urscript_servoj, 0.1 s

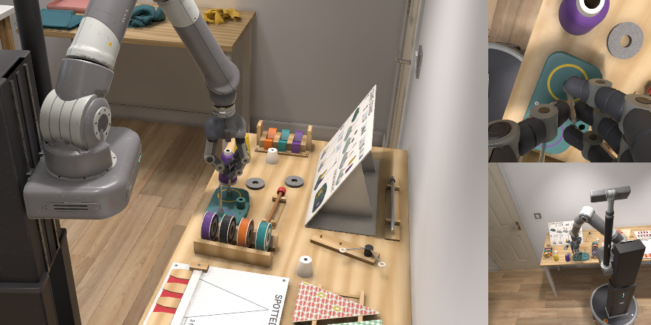R joints -72 38 -25 121 26 29 6, 365 351 111, 6 1 -100, 98 16 6, 2, tips 0 -11 175, 30 4 175, 0 14 179, -30 4 176. Torso joints 900. Base. Camera 417 -1145 1010, 0 86 -51, 100 1 1
servoj([-1.2648, 0.6630, -0.4430, 2.1090, 0.4465, 0.5002, 0.0970])
rq_move(251)
set_thumb([0.000, -0.011, 0.175])
set_index([0.030, 0.004, 0.175])
set_middle([0.000, 0.014, 0.179])
set_ring([-0.030, 0.004, 0.176])
set_torso([0.900])
set_base([0.000, 0.000, 0.0000])

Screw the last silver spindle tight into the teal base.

servoj([-1.4054, 0.7211, -0.5962, 2.0859, 0.5472, 0.5955, 0.4859])
rq_move(255)
set_thumb([0.000, -0.002, 0.171])
set_middle([0.000, 0.000, 0.174])
set_base([0.000, 0.000, -0.0004])
